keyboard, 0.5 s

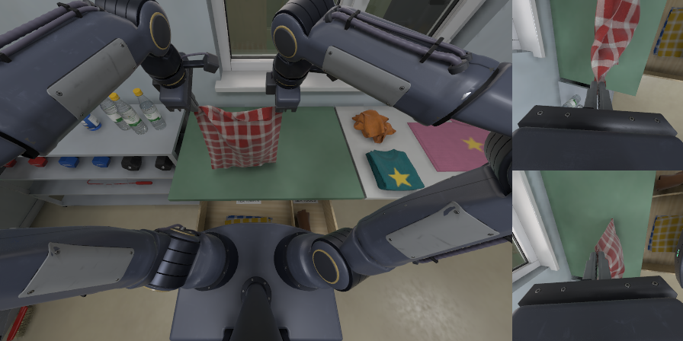R 67 319 384, 0 93 36, 0 36 -93, 2. L -171 317 385, 0 93 36, 0 36 -93, 2. Base. Head 0 60. Camera 1481, 0 87 50, 100 0 0

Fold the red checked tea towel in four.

R> d15 r32 s6 i3 x1 L> a12 r32 s7 i3 x1
